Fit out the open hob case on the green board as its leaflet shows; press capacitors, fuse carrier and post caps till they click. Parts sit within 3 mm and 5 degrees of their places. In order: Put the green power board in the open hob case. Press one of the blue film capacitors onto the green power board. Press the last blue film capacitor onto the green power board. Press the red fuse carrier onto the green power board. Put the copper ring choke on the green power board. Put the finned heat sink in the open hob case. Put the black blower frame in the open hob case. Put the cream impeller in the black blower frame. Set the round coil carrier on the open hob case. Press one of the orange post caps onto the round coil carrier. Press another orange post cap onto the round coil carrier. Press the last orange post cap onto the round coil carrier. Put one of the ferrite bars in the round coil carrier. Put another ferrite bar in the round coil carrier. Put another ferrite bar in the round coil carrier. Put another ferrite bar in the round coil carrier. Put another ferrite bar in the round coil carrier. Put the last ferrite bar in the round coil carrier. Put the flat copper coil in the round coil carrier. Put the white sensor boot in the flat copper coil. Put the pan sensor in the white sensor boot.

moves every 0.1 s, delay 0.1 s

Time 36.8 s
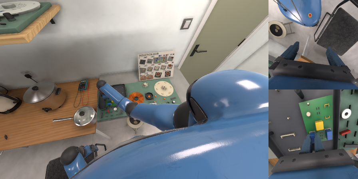C555 R440695357501600500517500401015e501634306 L426693248500600500422500438094e477643187

hold
R500501500
R500500500
hold
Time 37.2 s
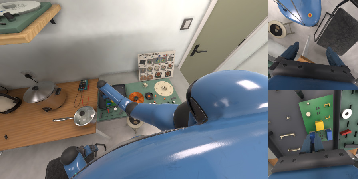C555 R440695357501600500517500401015e502634306 L426693248500600500422500438094e477643187

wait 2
R500502500
R500504500
R501506500
R501508501
R501510501
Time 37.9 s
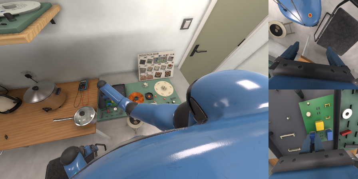C555 R440696358500600500517500401015e501634307 L426693248500600500422500438094e477643188

R501512501
hold
hold
hold
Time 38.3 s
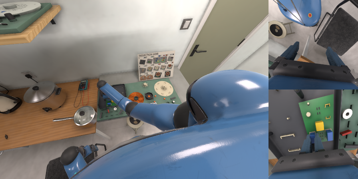C555 R440696358500600500517500401015e501634308 L426693249500600500422500438094e476643189

R500507500
R500503500
R500500500
R500498500
hold
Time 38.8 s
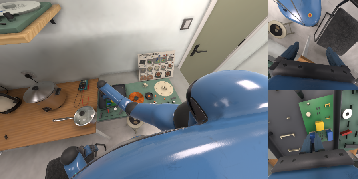C555 R441696357501600500517500401015e501634306 L426693248500600500422500438094e477643187

hold
hold
hold
hold
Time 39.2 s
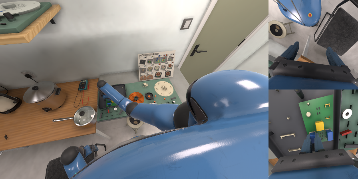C555 R441695357500600500517500401015e502634306 L426693248500600500422500438094e477643188

R500500500
R500501500500499500515
hold
R500500500500500500500
hold
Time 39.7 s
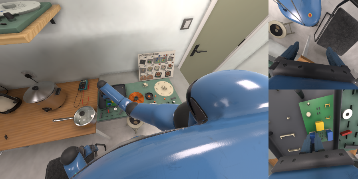C555 R441696357501600500518500402015e502634306 L426693248500600500422500438094e477643188

hold
R500500500
hold
hold
R500495500
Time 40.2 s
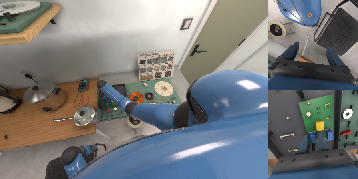C555 R440696357500600500518500402030e501634306 L426693248500600500422500438094e477643188

R500488500
R500478498500503500500
R501472494500507500492
R501478486499517499500
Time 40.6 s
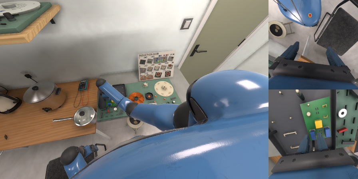C555 R440689357500600500514500401030e502634306 L426693248500600500422500438094e477643187

R502489478497528498500
R502498474497533498500
R502502474498533497500
R503505474498533497500
